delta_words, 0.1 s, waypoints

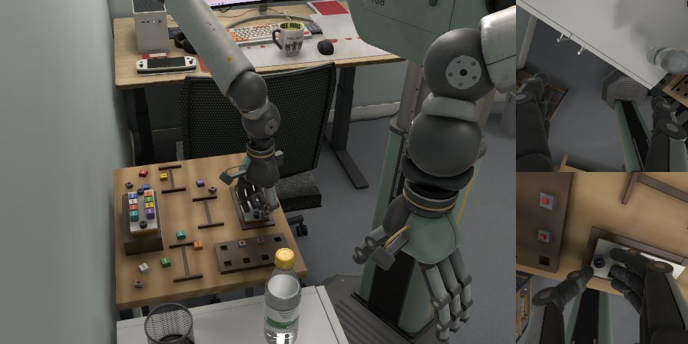R 9 771 890, 0 100 0, -58 0 81, 21, tips 0 -20 145, 23 19 147, 0 18 147, -23 19 147. L 200 535 458, 0 100 0, -65 0 76, 126, tips 0 76 145, 23 -74 147, 0 -74 147, -23 -74 147. Camera 1629, 0 60 80, 100 -1 0

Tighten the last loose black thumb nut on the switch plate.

R left 7 away 2 ccw 49 open 1t500500500i500499500m500499500r500500500 L right 0 tipaway 0
